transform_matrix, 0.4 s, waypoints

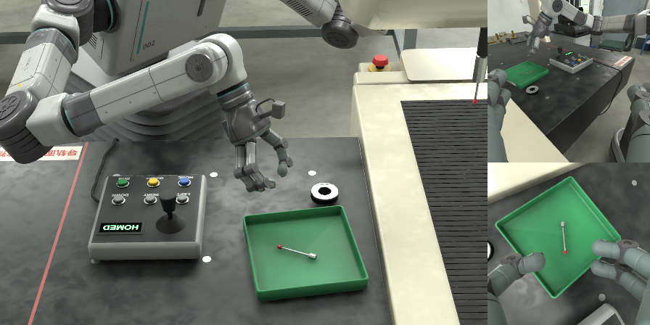R 747 -258 139, 57 1 -82, 28 -94 19, 45, tips 0 -32 130, 12 30 131, -12 30 131. L 563 210 246, -2 -99 -16, -100 3 -7, 126, tips 0 75 145, 12 -74 147, -12 -74 147. Camera 1500 -1018 965, -60 54 -59, 69 72 -4
right matrix: 0.770 0.280 0.573 0.747 0.336 -0.942 0.008 -0.258 0.542 0.186 -0.820 0.139; gripper: 0.045; thumb: 0.000 -0.032 0.130; index: 0.012 0.030 0.131; middle: -0.012 0.030 0.131
left matrix: -0.069 -0.997 -0.020 0.563 -0.154 0.030 -0.988 0.210 0.986 -0.065 -0.156 0.246; gripper: 0.126; thumb: 0.000 0.075 0.145; index: 0.012 -0.074 0.147; middle: -0.012 -0.074 0.147

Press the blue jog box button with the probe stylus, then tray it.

done
